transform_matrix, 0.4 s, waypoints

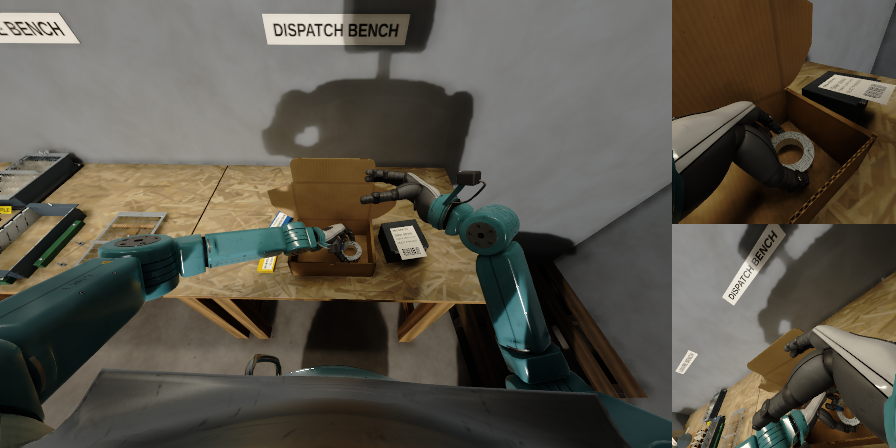R 451 -50 331, 13 99 -10, 95 -16 -27, 96, tips 15 -12 123, 21 106 124, 4 106 125. L 477 -24 41, -14 -53 -84, -97 24 0, 45, tips 16 -6 124, 15 -86 125, 6 -45 63. Base. Head 2 51. Camera 98 3 642, 63 3 -78, 4 -100 0
right matrix: 0.279 0.951 0.132 0.451 0.061 -0.155 0.986 -0.050 0.958 -0.267 -0.101 0.331; gripper: 0.096; thumb: 0.015 -0.012 0.123; index: 0.021 0.106 0.124; middle: 0.004 0.106 0.125
left matrix: -0.202 -0.970 -0.136 0.477 -0.814 0.244 -0.528 -0.024 0.545 0.004 -0.838 0.041; gripper: 0.045; thumb: 0.016 -0.006 0.124; index: 0.015 -0.086 0.125; middle: 0.006 -0.045 0.063
base: 0.000 0.000 0.000
head: 0.041 0.895

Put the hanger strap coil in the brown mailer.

left matrix: -0.203 -0.970 -0.134 0.476 -0.814 0.243 -0.527 -0.024 0.544 0.002 -0.839 0.021; gripper: 0.049; thumb: 0.016 -0.003 0.124; index: 0.015 -0.089 0.125; middle: 0.006 -0.045 0.062
